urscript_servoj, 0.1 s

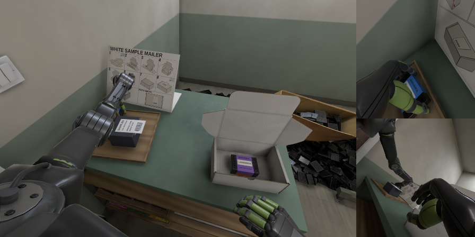R joints -23 32 -6 128 113 -49 -82, 277 -62 956, 25 78 -57, 17 54 82, 26, tips 15 26 124, 21 67 125, 4 67 125, -12 68 122, -27 71 110. L joints 56 35 -16 33 -5 -88 85, 520 617 873, -2 0 -100, 27 -96 -1, 83, tips 17 0 126, 21 -90 127, 3 -108 124, -14 -103 121, -28 -98 106. Torso joints 459. Base. Head 26 44. Camera 95 37 1432, 64 32 -70, 44 -90 0
servoj([-0.4051, 0.5608, -0.1064, 2.2355, 1.9714, -0.8484, -1.4326]) # right
rq_move(186) # right
set_thumb([0.015, 0.026, 0.124]) # right
set_index([0.021, 0.067, 0.125]) # right
set_middle([0.004, 0.067, 0.125]) # right
set_ring([-0.012, 0.068, 0.122]) # right
set_little([-0.027, 0.071, 0.110]) # right
servoj([0.9741, 0.6128, -0.2780, 0.5785, -0.0831, -1.5320, 1.4797]) # left
rq_move(33) # left
set_thumb([0.017, 0.000, 0.126]) # left
set_index([0.021, -0.090, 0.127]) # left
set_middle([0.003, -0.108, 0.124]) # left
set_ring([-0.014, -0.103, 0.121]) # left
set_little([-0.028, -0.098, 0.106]) # left
set_torso([0.459])
set_base([0.000, 0.000, 0.0000])
set_head([0.4548, 0.7686])

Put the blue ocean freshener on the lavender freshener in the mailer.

rq_move(185) # right
set_middle([0.004, 0.068, 0.125]) # right
set_little([-0.027, 0.070, 0.110]) # right
servoj([0.9697, 0.6146, -0.2761, 0.5914, -0.0804, -1.5419, 1.4772]) # left
rq_move(73) # left
set_thumb([0.014, -0.017, 0.126]) # left
set_index([0.020, -0.086, 0.127]) # left
set_middle([0.004, -0.098, 0.126]) # left
set_ring([-0.012, -0.096, 0.123]) # left
set_little([-0.028, -0.099, 0.106]) # left
set_head([0.4535, 0.7686])
